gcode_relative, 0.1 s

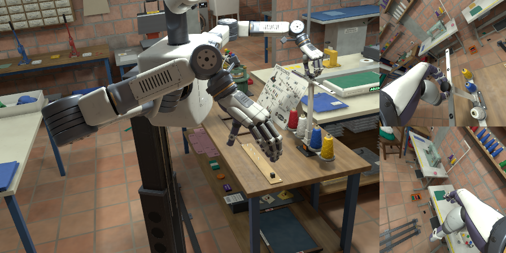R 359 -420 561, 0 0 -100, 96 -29 0, 96, tips 15 -12 123, 21 106 124, 4 106 125, -13 107 122, -28 104 102. L 490 538 413, 6 -2 -100, -75 66 -6, 23, tips 14 -26 124, 24 -65 126, 7 -64 125, -10 -43 56, -22 -42 51. Base. Camera 471 -1135 976, -31 84 -44, 95 30 -10

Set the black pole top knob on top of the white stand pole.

T2 G91 G1 X0.7 Y0.3 Z0.1 A-0.7 B-0.1 C7.7 S32.6
T2 M100 (thumb) 0.8 2.2 0.1
T2 M100 (index) 0.1 -3.4 0.2
T2 M100 (middle) 0.0 -3.3 0.1
T2 M100 (ring) 0.1 1.2 2.1
